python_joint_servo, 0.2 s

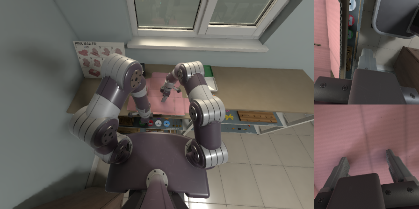R joints -15 48 23 76 22 32 -93, 501 -24 17, 0 21 -98, 100 0 0, 80. L joints -26 12 43 123 2 2 -67, 268 88 46, 1 -1 -100, -100 0 -1, 0. Torso joints 655. Base. Camera 5 3 754, 49 2 -87, 5 -100 0
right.servo_j([-0.264, 0.838, 0.402, 1.324, 0.386, 0.553, -1.631])
right.gripper.move(0.080)
left.servo_j([-0.448, 0.202, 0.747, 2.144, 0.040, 0.036, -1.168])
left.gripper.move(0.000)
torso.move(0.655)
base.move(0.000, 0.000, 0.000)

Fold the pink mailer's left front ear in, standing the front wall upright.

right.servo_j([-0.266, 0.851, 0.423, 1.323, 0.422, 0.516, -1.667])
left.servo_j([-0.399, 0.206, 0.752, 2.198, -0.056, -0.022, -1.121])
torso.move(0.654)
